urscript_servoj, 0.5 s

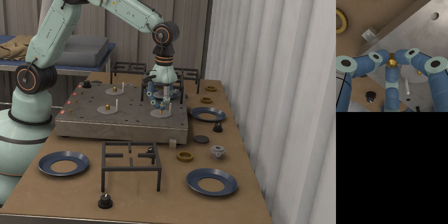R joints 19 11 93 4 66 -132, 442 -146 153, 0 1 -100, -36 93 1, 8, tips 0 -12 146, 10 6 146, -11 6 146. Torso joints 181. Base. Camera 450 -1466 659, 1 93 -37, 100 2 7
servoj([0.3334, 0.1949, 1.6198, 0.0767, 1.1540, -2.3026])
rq_move(240)
set_thumb([0.000, -0.012, 0.146])
set_index([0.010, 0.006, 0.146])
set_middle([-0.011, 0.006, 0.146])
set_torso([0.181])
set_base([0.000, 0.000, 0.0000])

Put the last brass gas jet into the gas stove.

servoj([0.1394, 0.1668, 1.7182, 0.0517, 1.0800, -2.7236])
rq_move(255)
set_thumb([0.000, 0.000, 0.140])
set_index([-0.005, -0.003, 0.136])
set_middle([0.004, -0.002, 0.137])
set_base([0.000, 0.000, -0.0001])
